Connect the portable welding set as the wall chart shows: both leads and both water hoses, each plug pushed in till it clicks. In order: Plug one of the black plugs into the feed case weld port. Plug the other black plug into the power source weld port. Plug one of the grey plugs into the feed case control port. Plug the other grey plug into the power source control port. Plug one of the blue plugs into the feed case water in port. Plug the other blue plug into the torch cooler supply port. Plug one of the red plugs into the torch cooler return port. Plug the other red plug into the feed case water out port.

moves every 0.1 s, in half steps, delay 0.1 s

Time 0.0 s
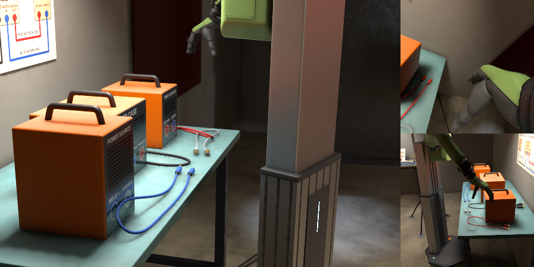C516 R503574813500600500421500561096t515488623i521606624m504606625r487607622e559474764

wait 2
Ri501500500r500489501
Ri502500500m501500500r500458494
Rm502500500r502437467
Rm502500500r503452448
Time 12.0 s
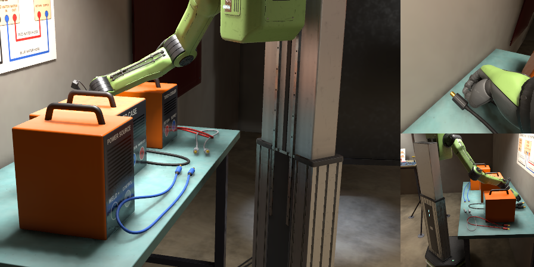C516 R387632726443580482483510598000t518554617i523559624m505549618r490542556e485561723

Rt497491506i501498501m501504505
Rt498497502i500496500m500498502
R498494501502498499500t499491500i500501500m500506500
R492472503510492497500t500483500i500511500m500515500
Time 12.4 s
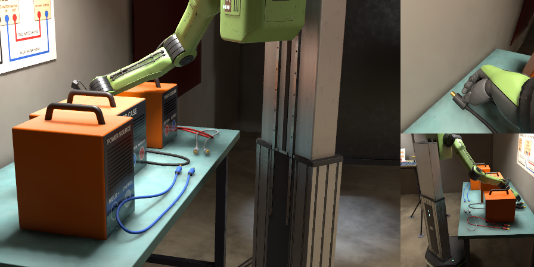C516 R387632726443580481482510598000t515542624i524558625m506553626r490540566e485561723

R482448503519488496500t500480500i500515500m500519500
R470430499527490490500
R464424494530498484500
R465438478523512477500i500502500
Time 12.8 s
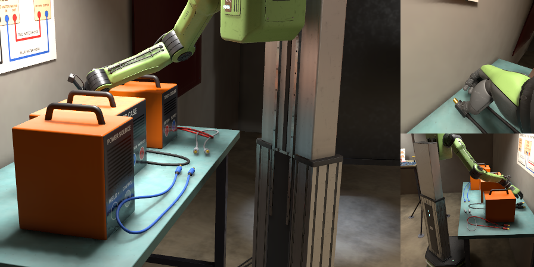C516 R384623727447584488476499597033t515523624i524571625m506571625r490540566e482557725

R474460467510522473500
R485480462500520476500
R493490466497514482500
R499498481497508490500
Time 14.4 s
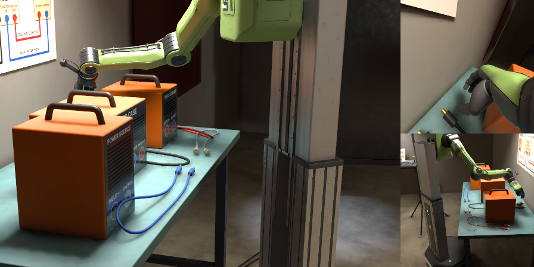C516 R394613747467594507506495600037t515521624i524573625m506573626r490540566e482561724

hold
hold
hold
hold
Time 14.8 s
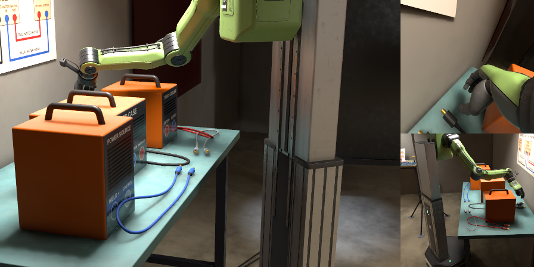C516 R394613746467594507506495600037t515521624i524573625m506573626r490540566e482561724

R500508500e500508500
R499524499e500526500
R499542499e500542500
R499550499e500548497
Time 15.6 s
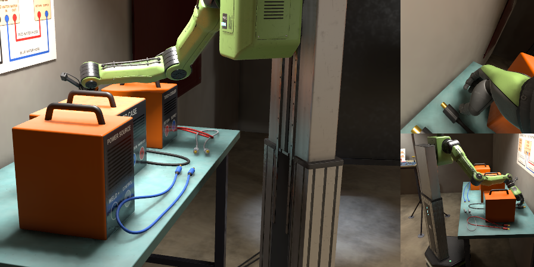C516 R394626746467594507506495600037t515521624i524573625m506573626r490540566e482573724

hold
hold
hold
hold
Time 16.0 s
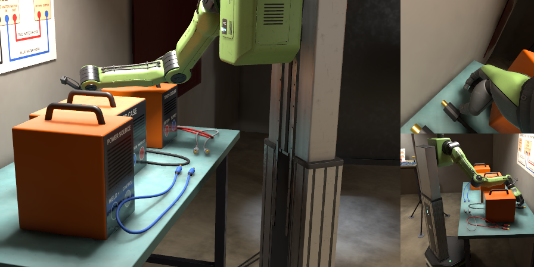C516 R394628746467594507506495600037t515521624i524573625m506573626r490540566e482576724

R506488469493520490500
R512476443486540477500
R516490445483540466500
R519512468485528462500
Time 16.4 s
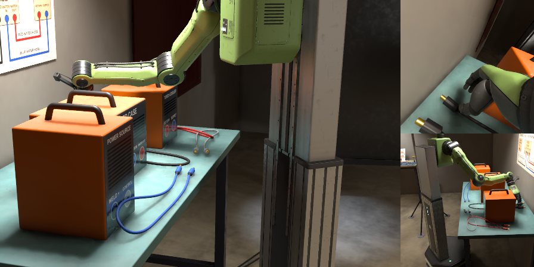C516 R396625739478597505523500597037t515521624i524573625m506573626r490540566e477576719

R514516486489514474500
hold
hold
R501498499499500499500
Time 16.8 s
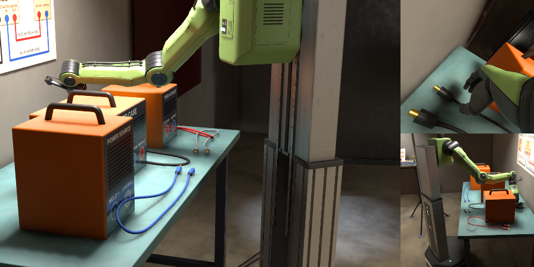C516 R398628736493600500532502595037t515521624i524573625m506573626r490540566e468575711

hold
R499500499500500500500
R499502501
R493508507503498508500
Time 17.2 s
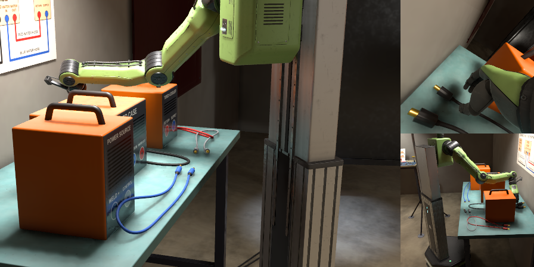C516 R398628736493600500532502595037t515521624i524573625m506573626r490540566e468575711

R486518511503498517500
R477528514503496525500
R472536517501496530500
R472542517500494531500
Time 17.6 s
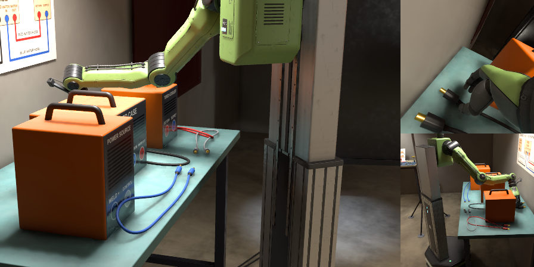C516 R394632738480598501529505596037t515521624i524573625m506573626r490540566e470576712

R476544513497494528500
R486538506497496520500
R493528501497498511500
R499516499
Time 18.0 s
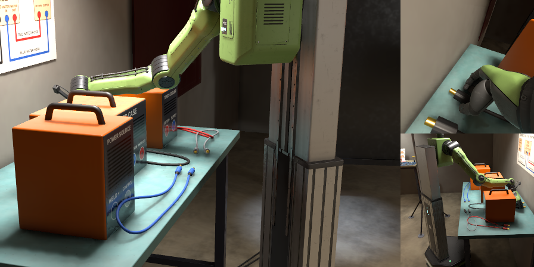C516 R389641741464593499525511596037t515521624i524573625m506573626r490540566e473578713

hold
hold
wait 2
Rt500505500i500496500m500495500
Rt500506500i500495500
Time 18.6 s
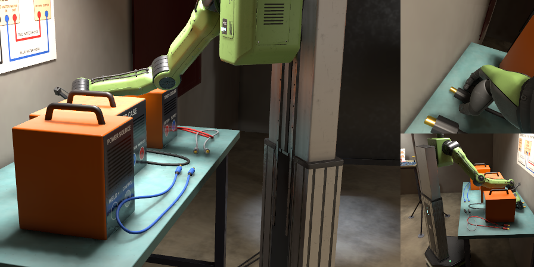C516 R389642741463593498525512596037t515521624i524573625m506573626r490540566e474578713

Ri500495500m500494500
Rt500505500i500495500m500494500
Rt500504500i500495500m500494500
Rt500501500i500495500m500499500
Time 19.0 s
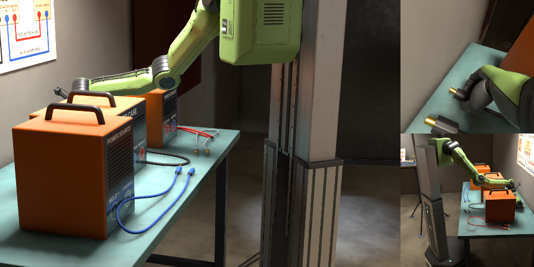C516 R389642741463593498525512596023t515527625i524566626m506565626r490540566e474578713

Rt500507498i499497499m500496498
Rt502523493i498491497m500489495r500500497
Rt504535485i498484494m499483492
Rt505538483i498482493m499481491r500500497
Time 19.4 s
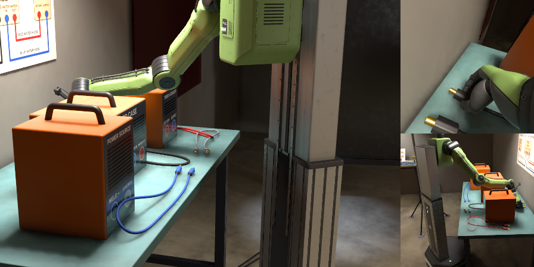C516 R389642741463593498525512596020t515529624i523564625m507564625r490540564e474578713

Ri497481493m499480491r500500497
Rt504536483i497481493
Rr500500497
Rm497480490r500501497
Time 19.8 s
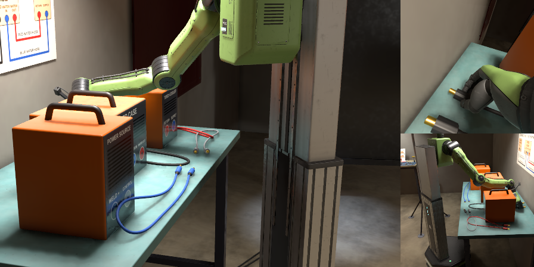C516 R389642741463593498525512596018t515530624i524563625m508564626r490540561e474578713

hold
Rt503528489i498486495m498484493
Rt501510498i499495499m501494498r500499501
Rt500499500i500501500m502501500
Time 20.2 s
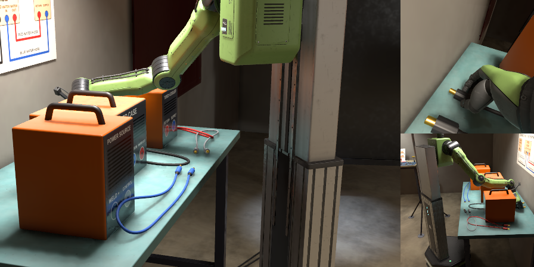C516 R389642741463593498525512596018t515530624i524563625m506564626r490541558e474578713

Rt500498500i500502500m501502500
Rt500498500i500503500m501503500
Rt500497500i500504500m501504500
Rt500494500i500506500m500505500r500500503
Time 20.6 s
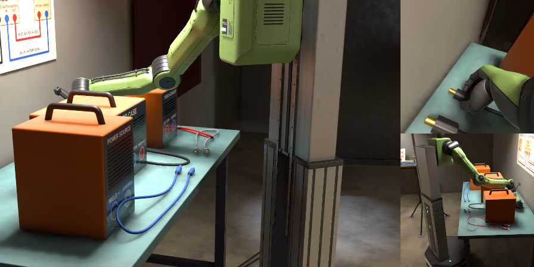C516 R389642741463593498525512596025t515527624i524566625m508567626r490540559e474578713

Rt500496500i500504500m499503499r500500505
Ri500501500m498501499r500500505
hold
Rr500500502
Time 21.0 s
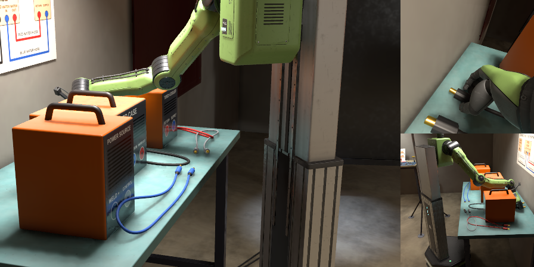C516 R389642741463593498525512596033t515523624i524571625m507571625r490540565e474578713

hold
R500500500
R500508500499500499500
R500514500
R499512499
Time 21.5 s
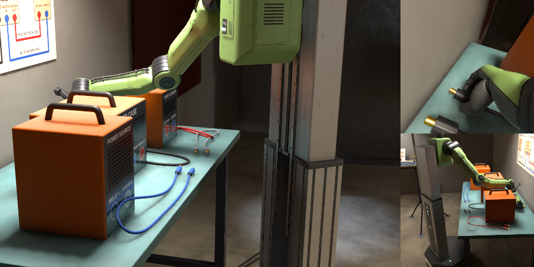C516 R389643741463593498525512596033t515522624i524570625m506571625r490540566e473578712

R500506500
Rm500501501
R500506500500500500500
Rt500504500i500496500m500498501
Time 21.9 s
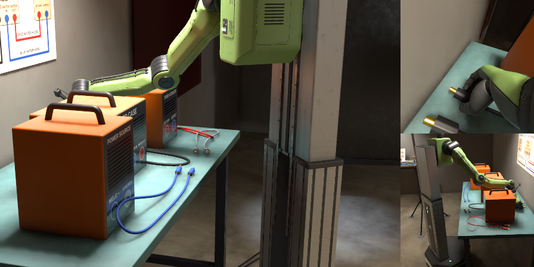C516 R389643741463593498525512596032t515522624i524570625m506570624r490540566e473578712

Rt500505500i500495500m500497501
Rt500505500i500495500m500497501
Rt500502500i500495500m500496501
Rt500499500i499500500m500496501
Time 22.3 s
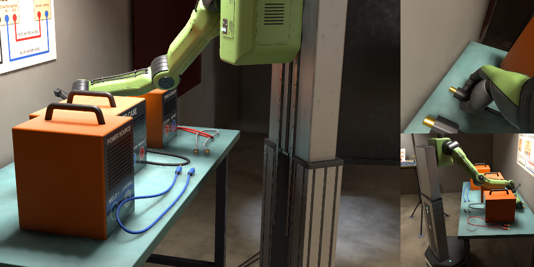C516 R389643741463593498525512596025t515526625i524566626m507566625r490540566e473578712

Ri500501500m500496501
Rt500508498i499495499m499499499
Rt502524493i499487497m499493497r500501498
Rt504536486i498482494m499486494r500500497
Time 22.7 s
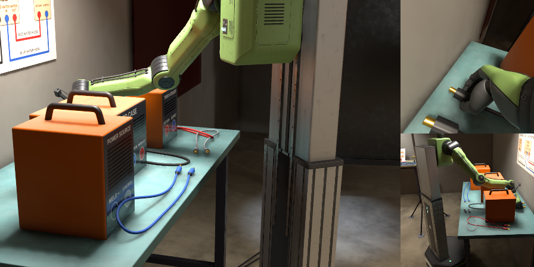C516 R389644741463593498525512596023t515526624i524565626m506563625r490540566e473578712

Rt505539483i497480492m499484493r500500497
Ri497479492m499483492r500500497
Rr500500497
Rr500500497
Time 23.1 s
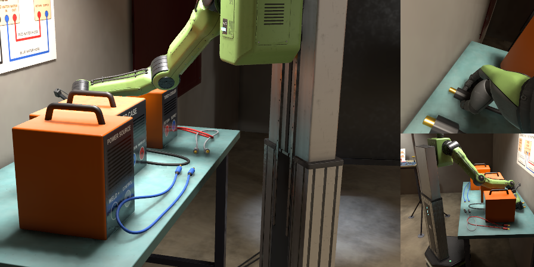C516 R389644741463593498525512596020t515528624i525564626m506563624r490540562e473578712

Rr500501497
hold
R499496499r500501497
R500464497504500501500
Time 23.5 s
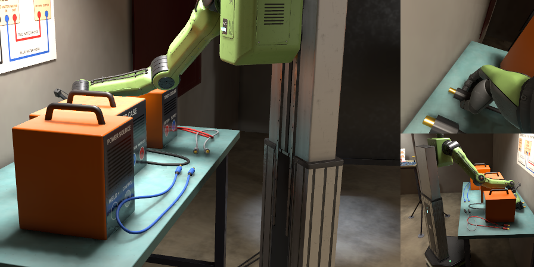C516 R389644741463593498525512596020t515528624i525564625m507563624r490541558e473578712

R499434499507502501500t505535485i495481493m499484493r500501498
R500444497506502500500t505529489i496484494m499487495
R501476499503500500500t505532487i496482494m498485494r500501499
Rt506536484i497480492m498483492
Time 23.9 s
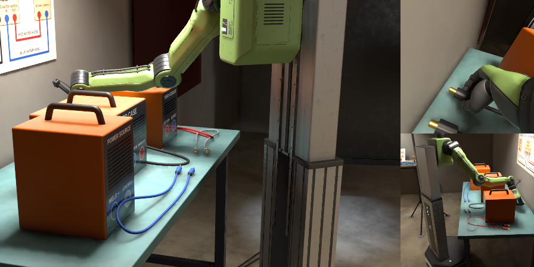C516 R389634741463593502526509596020t515528624i524564626m507563625r490542556e474577715

Rt506538483i497479492
hold
R504480487503496494500t505537483
R510456470506490489500
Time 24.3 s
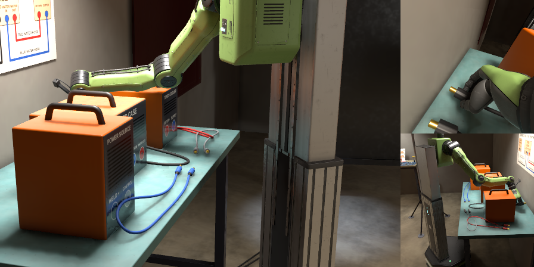C516 R389634741463593502525508596020t515528624i523564626m505563625r490543555e475577715

R524436456507484484500
R541428448511480483500
R561430448513480484500
R577440449511482489500
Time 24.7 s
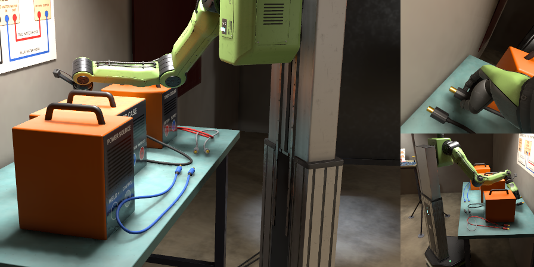C516 R396620731472596504513500599020t515529624i523564626m505563625r490543555e478578718

R588460452511482494500
R596474455510482499500
R602486458507484504500
R602496461503486508500
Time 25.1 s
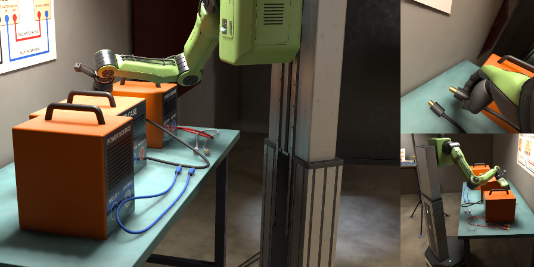C516 R415612722473596509501491600020t515529624i523564626m505563625r490543555e490578726

R588502466497488508500
R567506473496490507500
R537506483t504537484
R514504492
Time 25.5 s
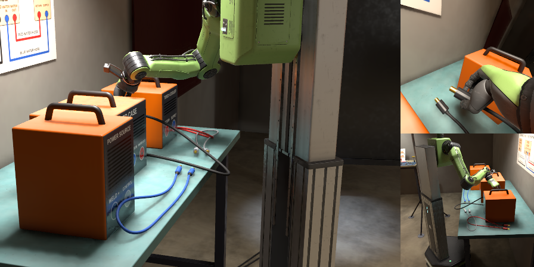C516 R431612716467594505493492599020t515529624i523564626m505563625r490543555e505573735

hold
R500502497499500499500
hold
R500492500e499494499
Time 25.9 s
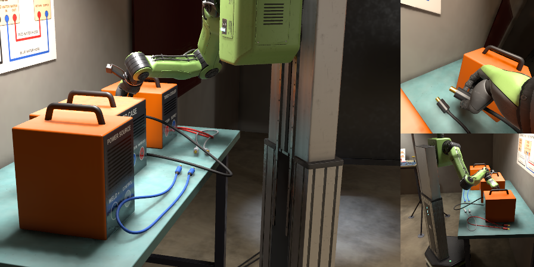C516 R432612716467594504493493599020t515528624i523564626m505563625r490543555e506573736

R500476500e499478499
R499460499e499464499
R501456499e500458500
R501462499t503537484e500464500
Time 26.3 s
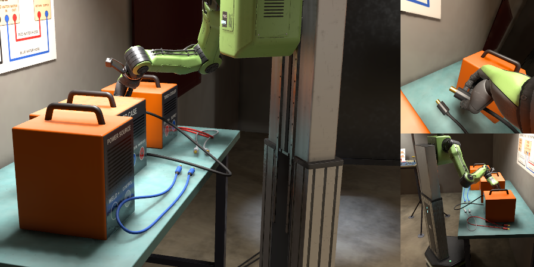C516 R432607715467594504493493600020t515528624i523564626m505563625r490543555e506569736

R501480501
R500494500
hold
hold
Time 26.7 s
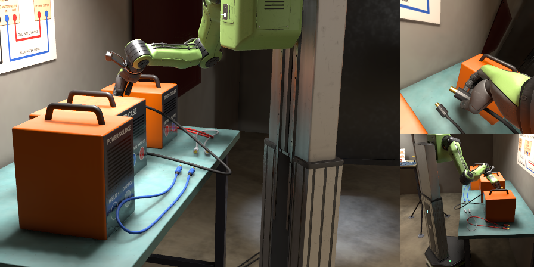C516 R432603716467594504493493599020t515528624i523564626m505563625r490543555e506564736

hold
hold
B496500503
B486500510
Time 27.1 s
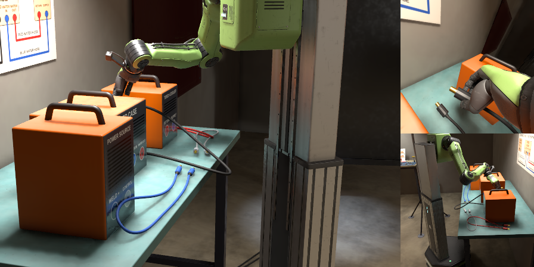C516 R432603715467594504493493599020t515528624i523564626m505563625r490543555e506564736

B473500519
R507496502500500500500 B462499528
B452498536
B443498542
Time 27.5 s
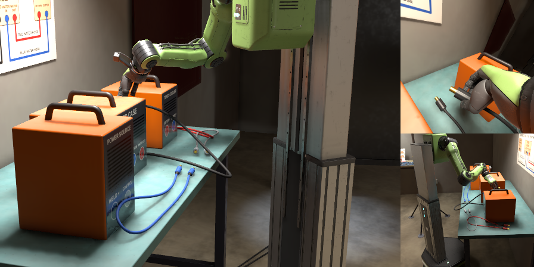C516 R438603713467594502487493599020t515528624i523564626m505563625r490543555e510564737

R502498499 B437498544
B434497547
B434497549
R502500499 B437497545
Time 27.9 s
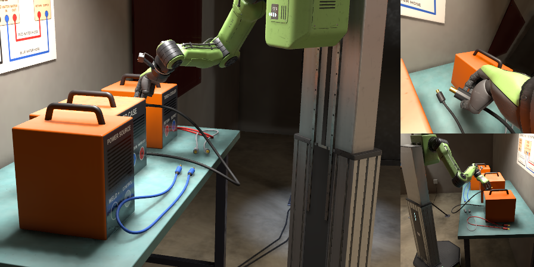C516 R456603708467594497472493596020t515528624i523564626m505563625r490543555e524564743

B442498541
B449498536
B459499530
B471499521
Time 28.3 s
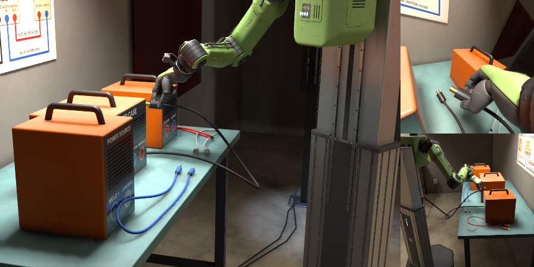C516 R469603706467594494462493592020t515528624i523564626m505563625r490543555e532564748

R496502497 B484499511
R496502497
hold
Rt503536484i498478491m500482491
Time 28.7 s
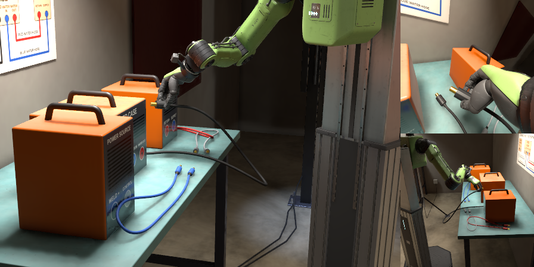C516 R472603706467594493460493591020t515528624i523564626m505563625r490543555e535564750

hold
hold
R503498501
hold
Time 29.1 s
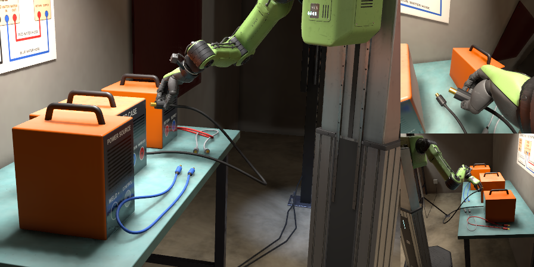C516 R472603706467594493460493591020t513528624i525563625m507563625r490543555e535564750

hold
hold
hold
Rt505537484
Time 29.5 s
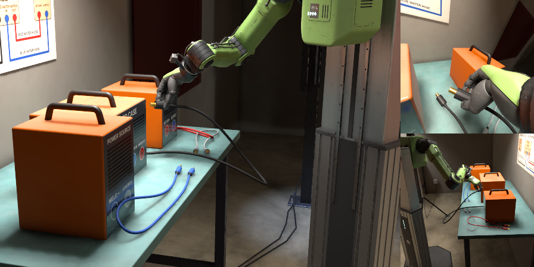C516 R472603706467594493460493591020t513528624i525563625m507563625r490543555e535564750

hold
R507496486497496499500
R518492463493488494500
R526492437486486493500t506537484
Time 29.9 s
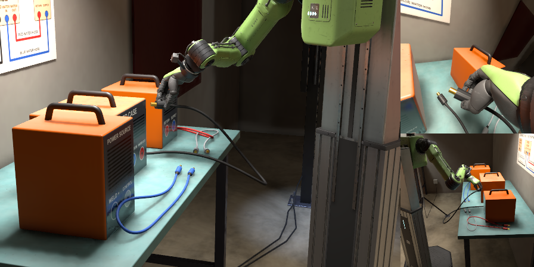C516 R473602704468594491458494591020t513528624i525563625m507563625r490543555e535564750

R521496413476490491500
R508502399472496491500
R491508396471502489500
R482510396470506488500
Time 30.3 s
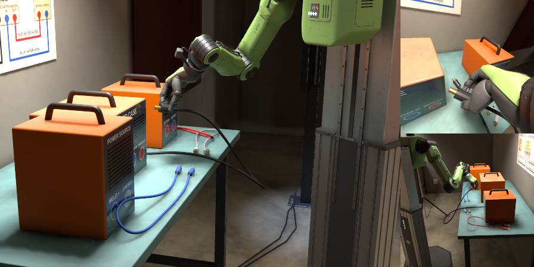C516 R476602686474593473453512587020t513528624i525563625m507563625r490543555e538574739

R480510397472508487500t507537484
R480506397473508489500
R480504397473506490500
R480504395473506490500
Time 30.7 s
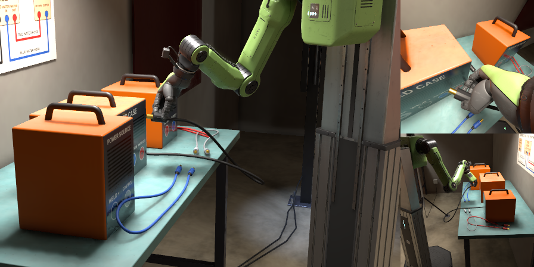C516 R472604663480588456460533585020t513528624i525563625m507563625r490543555e536584716

R478504396476504491500t509537484
R476510396474504492500
R475516399475506494500
R472532407475510498500
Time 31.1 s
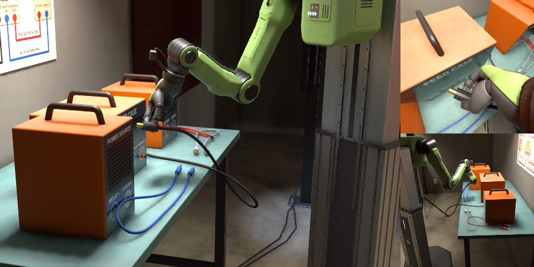C516 R466605641483579442465551579020t514528624i525563625m507563625r490543555e534586695

R466550419474514501500
R468564427474516501500
R473562424473518499500
R483546426478516495500
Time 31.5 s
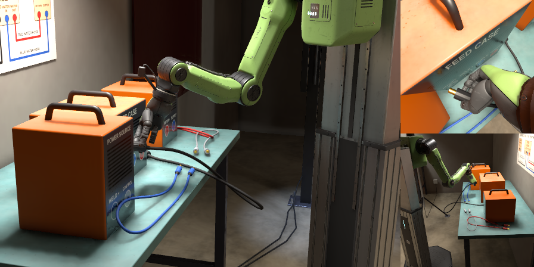C516 R460616623477568430472564571020t514528624i525563625m507563625r490543555e534585684

R495518436486510493500t509537483i495479491m498481490
R502500457492506493500
hold
R503498496
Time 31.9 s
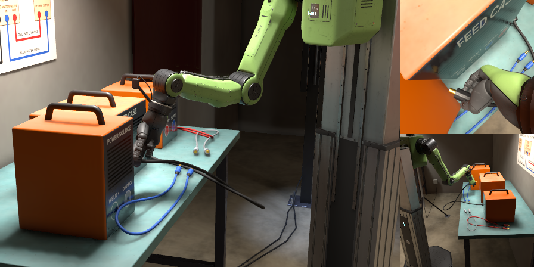C516 R458619611475562426480572567020t514528624i523563625m507563624r490543555e534583675

hold
hold
hold
hold
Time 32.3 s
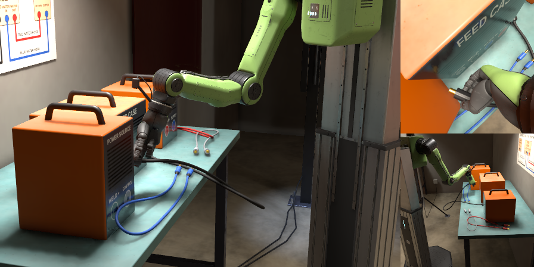C516 R458619611475562426480572566020t515528624i523563625m507563624r490543555e534583674

R504506503499508494500
R509516509502516486500
R512530534509524481500
R515542561515528480500
